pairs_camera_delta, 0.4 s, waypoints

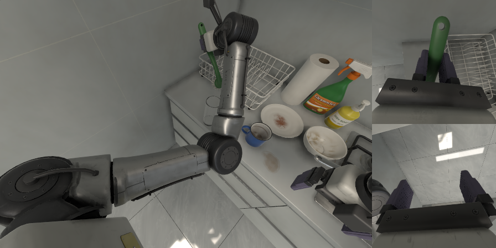R 286 162 294, 0 53 85, 67 63 -39, 94. L 78 -301 525, -34 -34 88, 89 -42 18, 24. Camera 603, 0 -53 -85

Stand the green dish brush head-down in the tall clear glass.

R: position x=+0 y=+0 z=+0 | L: position x=+10 y=+66 z=-83 rotation rx=+24.9 ry=-4.2 rz=+6.8 grip=-24
